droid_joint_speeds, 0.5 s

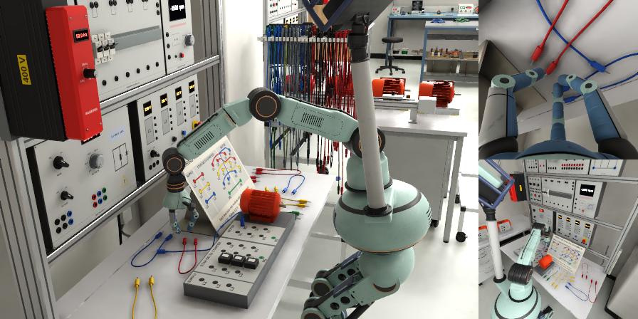R joints -30 53 63 -6 56 2, 531 323 62, 0 0 -100, 86 50 0, 18, tips 0 -34 146, 7 4 147, -9 5 146. Torso joints 219. Base. Camera -196 1634 881, 33 -87 -36, -94 -34 -3

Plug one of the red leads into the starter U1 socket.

[0.00, 0.03, -0.01, 0.00, -0.02, 0.00, 0.87, 0.000, 0.000, 0.000, 0.000, 0.000, 0.000, 0.000, 0.000, 0.000, 0.000, 0.000, 0.000, 0.000]
